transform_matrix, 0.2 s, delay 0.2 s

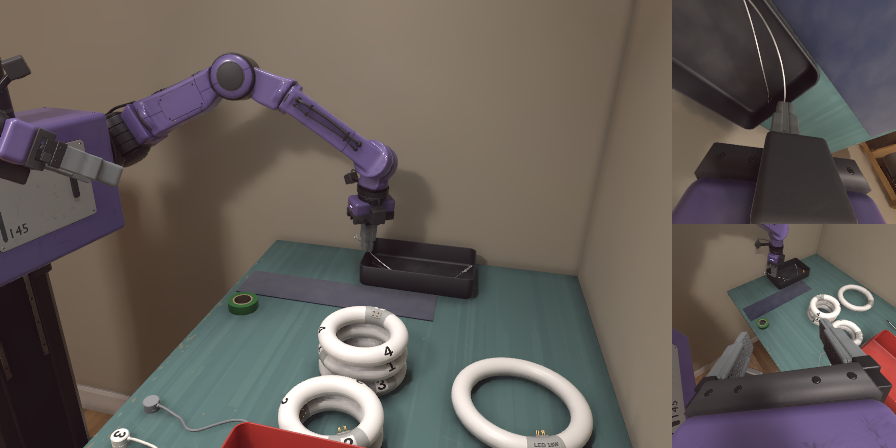R 360 -79 366, 40 74 -53, 91 -37 18, 94. L 572 437 73, -11 10 -99, -72 -69 1, 0. Base. Camera 930 -560 573, -37 84 -39, 92 40 0
right matrix: 0.066 0.912 0.405 0.360 0.556 -0.371 0.744 -0.079 0.828 0.176 -0.532 0.366; gripper: 0.094
left matrix: 0.686 -0.720 -0.106 0.572 -0.713 -0.694 0.099 0.437 -0.145 0.007 -0.989 0.073; gripper: 0.000
base: 0.000 0.000 0.000

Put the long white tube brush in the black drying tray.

right matrix: 0.066 0.912 0.404 0.360 0.556 -0.370 0.744 -0.079 0.829 0.175 -0.532 0.366
left matrix: 0.384 -0.919 -0.089 0.600 -0.900 -0.394 0.188 0.456 -0.208 0.008 -0.978 0.064
